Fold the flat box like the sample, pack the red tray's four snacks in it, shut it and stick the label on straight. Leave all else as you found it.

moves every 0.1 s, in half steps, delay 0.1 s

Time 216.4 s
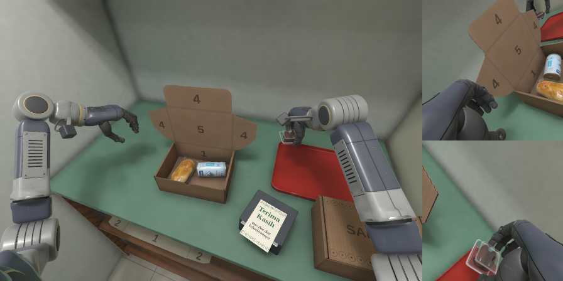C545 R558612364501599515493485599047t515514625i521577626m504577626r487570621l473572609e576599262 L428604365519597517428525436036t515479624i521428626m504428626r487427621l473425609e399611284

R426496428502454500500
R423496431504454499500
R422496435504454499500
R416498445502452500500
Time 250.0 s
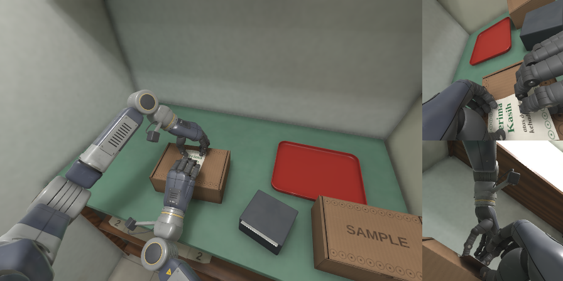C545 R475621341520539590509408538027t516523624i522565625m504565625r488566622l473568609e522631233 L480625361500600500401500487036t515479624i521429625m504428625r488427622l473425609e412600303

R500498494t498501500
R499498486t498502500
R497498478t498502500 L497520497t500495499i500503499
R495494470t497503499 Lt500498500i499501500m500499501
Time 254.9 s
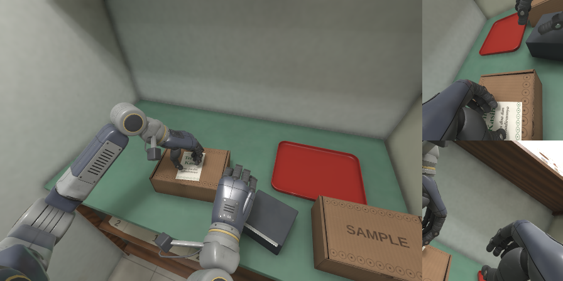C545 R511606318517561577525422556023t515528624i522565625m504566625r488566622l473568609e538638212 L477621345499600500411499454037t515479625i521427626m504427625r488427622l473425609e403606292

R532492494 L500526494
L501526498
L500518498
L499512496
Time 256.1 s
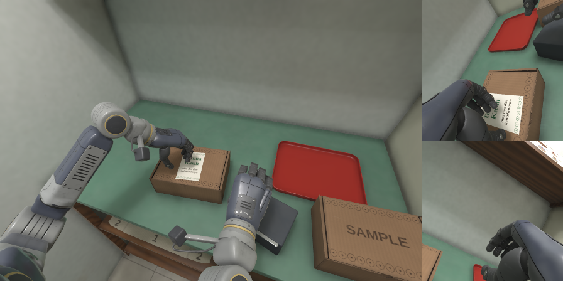C545 R517604318516564575530424558023t515528624i522565625m504566625r488566622l473568609e538638211 L468615344502600502415503447036t515479625i521427625m504427625r488427622l473425609e399607288

L403470489508486490500e466514436
L403472489508486490500e470510439
L405472491508486490500e478512444
L409472492508488490500e484510452
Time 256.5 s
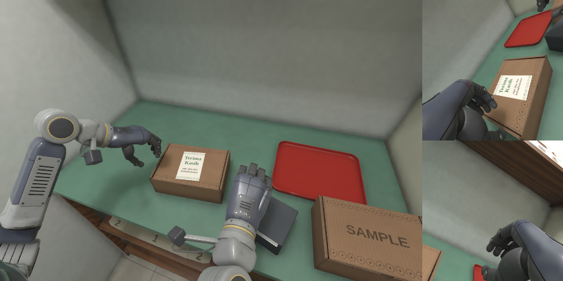C545 R516604318516564575530424558023t515528624i522565625m504566625r488566622l473568609e538638211 L447609342510599509422513438036t515479625i521427625m504427625r488427622l473425609e392610274

L426478492506490492500e489506464
L447486493505492495500e492504475
L474492496
L493496498
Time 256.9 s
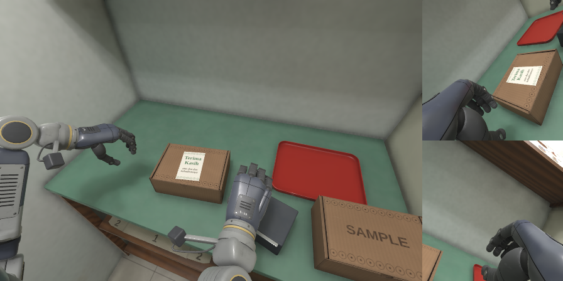C545 R516605318516564575530424558023t515528624i522565625m504566625r488566622l473568609e538638211 L432605342515598514428521434036t515479625i520427625m504427625r488427622l473425609e389612266

L501498498500500500500
hold
hold
hold
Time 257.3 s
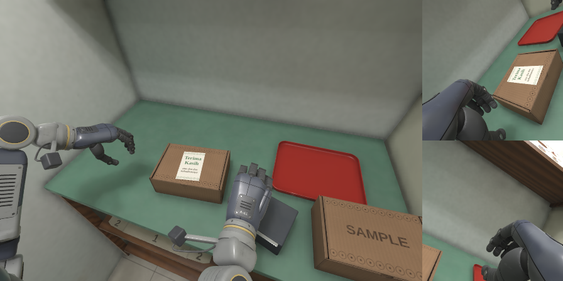C545 R516604318516564575530424558023t515528624i522565625m504566625r488566622l473568609e538638211 L432604342515598514428521434036t515479625i520427625m504427625r488427622l473425609e389612265

hold
hold
hold
hold
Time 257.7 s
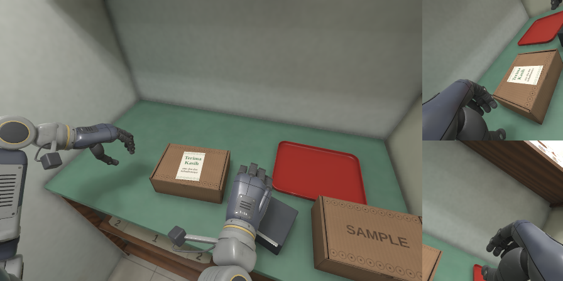C545 R516604318516564575530424558023t515528624i522565625m504566625r488566622l473568609e538638211 L432604342515598514428521434036t515479625i520427625m504427625r488427622l473425609e389612265

done
